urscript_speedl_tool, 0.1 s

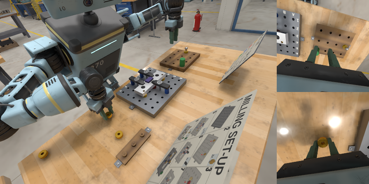R -214 478 416, 1 100 1, 53 -1 85, 32. L 162 340 824, -1 100 1, 66 0 75, 34. Base. Camera 508, -10 65 75, 99 15 0

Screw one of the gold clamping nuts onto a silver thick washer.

speedl(in_tool([-0.002, 0.016, -0.206, 0.00, 0.00, 0.00]), a=5) # right
rq_move(207) # right
speedl(in_tool([0.000, 0.000, 0.000, 0.00, 0.00, 0.00]), a=5) # left
rq_move(176) # left
set_base([0.000, 0.000, 0.00])
